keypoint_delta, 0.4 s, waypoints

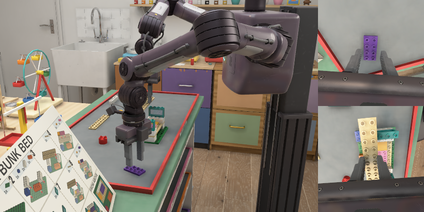R -54 389 1246, 0 100 1, 97 0 -25, 25. L -75 482 924, 0 100 1, 63 -1 78, 39. Base. Camera 530, 0 32 95, 100 0 0

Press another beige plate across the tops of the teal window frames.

R510508463509500497490500502 L500500500 B500500500
